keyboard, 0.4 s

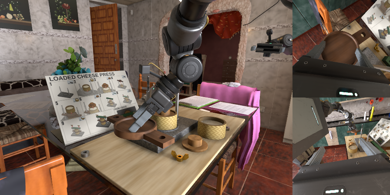R 602 -35 885, -65 10 -75, -76 -10 64, 110. L -32 181 474, -67 74 3, 4 0 100, 96. Base. Camera 337, 0 23 97, 100 1 0

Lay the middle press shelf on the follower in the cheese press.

L> d3 r76 w4 e15 z8
